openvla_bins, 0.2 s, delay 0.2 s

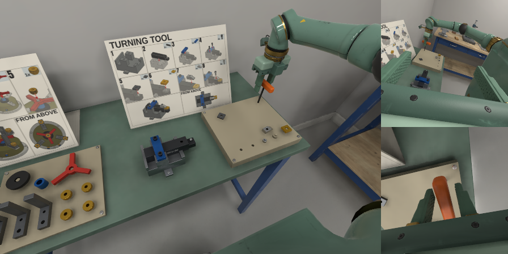R 271 -151 670, 0 65 76, 93 -27 24, 36. L -334 -32 200, 91 -27 31, 41 61 -67, 110. Base. Head -21 50. Camera 487, 0 -64 -76

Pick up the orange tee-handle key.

128 128 128 128 128 128 84 128 128 128 128 128 128 255 128 128 128 128 128
